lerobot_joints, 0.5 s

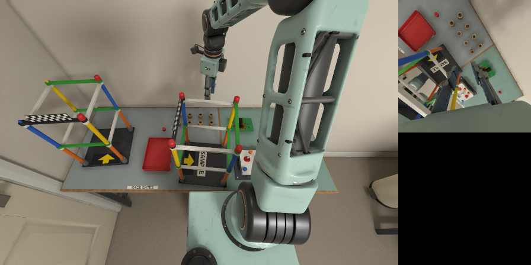R joints 3 29 17 98 -10 55 -50, 523 87 302, -1 0 -100, 92 -39 -1, 40. Torso joints 445. Base. Head 0 57. Camera -10 135 807, 54 0 -84, 0 -100 0
{"j1.pos": 3.1, "j2.pos": 29.1, "j3.pos": 17.0, "j4.pos": 98.1, "j5.pos": -9.7, "j6.pos": 54.6, "j7.pos": -49.7, "grip.pos": 29, "t1.pos": 444.8, "forward.pos": 0.0, "left.pos": 0.0, "turn_left.pos": 0.0, "pan.pos": -0.1, "tilt.pos": 57.4}

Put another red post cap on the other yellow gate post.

{"j1.pos": 14.0, "j2.pos": 34.2, "j3.pos": 14.5, "j4.pos": 97.7, "j5.pos": -10.7, "j6.pos": 49.6, "j7.pos": -62.1, "grip.pos": 29, "t1.pos": 444.8, "forward.pos": 0.0, "left.pos": 0.0, "turn_left.pos": 0.0, "pan.pos": -0.2, "tilt.pos": 57.3}
